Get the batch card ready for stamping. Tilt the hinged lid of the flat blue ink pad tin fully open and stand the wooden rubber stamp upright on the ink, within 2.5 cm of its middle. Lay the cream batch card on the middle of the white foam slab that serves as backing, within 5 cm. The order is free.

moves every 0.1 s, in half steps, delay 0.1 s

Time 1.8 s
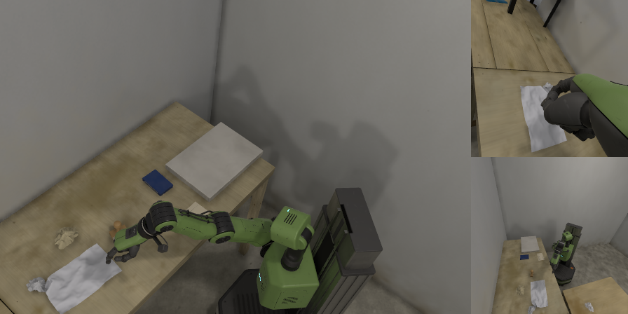C550 R458820411500600500401500489000t533580594i529608622m506539568r489537562e527823442

R500494500t500498500e500494500
R500486500r500500499e500486500
R500478500e500480500
R500474500e500474500
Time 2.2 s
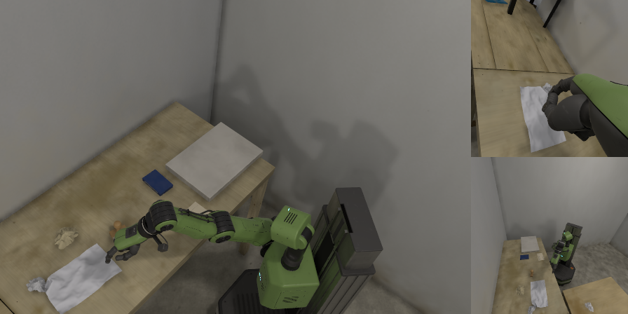C550 R458819411500600500401500489000t533578594i529610621m506540564r490538559e527821442

R500468500e500468500
R500462500e500460500
R500456500e502456501
R498450499e504452499
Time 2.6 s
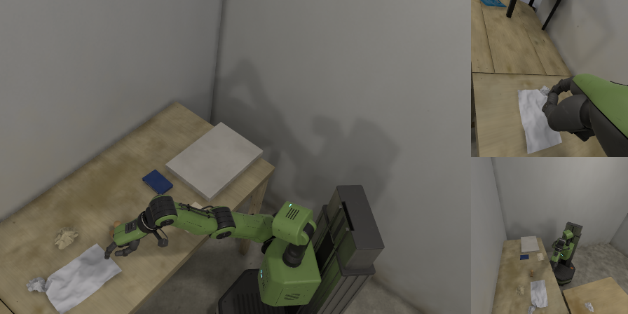C550 R459812411500600500401500489000t533578594i529610621m506540564r490538559e527814442

R499444498e508448500
R501448498e506450500
R499454498e502456501
R496454499e500456500
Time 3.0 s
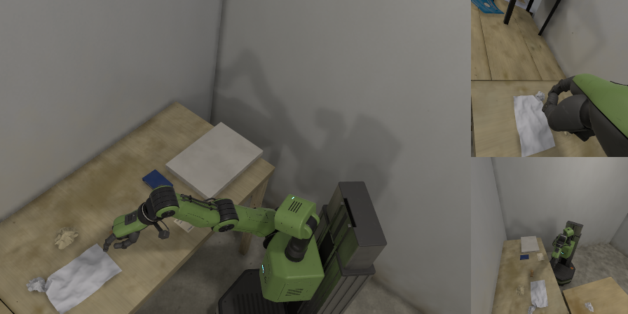C550 R459801411499600500401499489000t533578594i529610621m506540564r490538559e528803442

R498452499e502454501
R500452500e502456501
R498454499e500456500
R496456499e500456500
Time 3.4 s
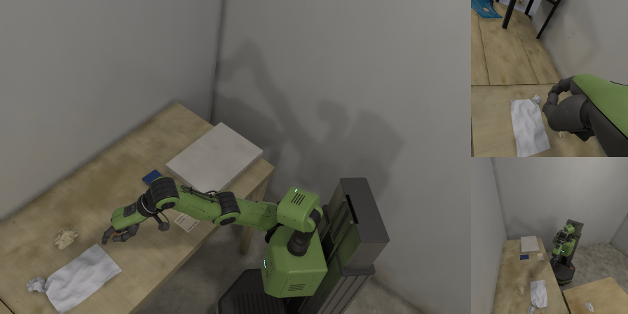C550 R459791411499600500401499489000t533578594i529610621m506540564r490538559e528793442

R498454499e500456500
R499452498e500456500
R499452498e502456501
R498452499e502454501
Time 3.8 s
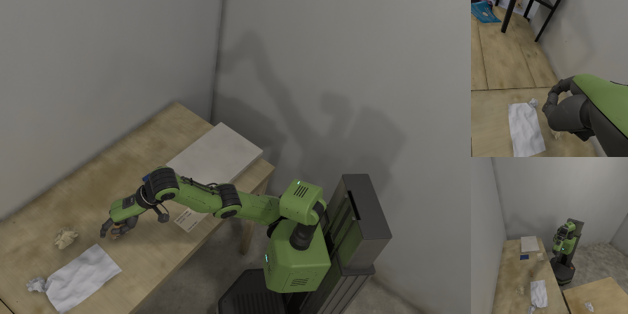C550 R459781411499600500401499489000t533578594i529610621m506540564r490538559e528783442

R498452499e502454501
R498452499e502454501
R499454498e500456500
R499454498e500456500
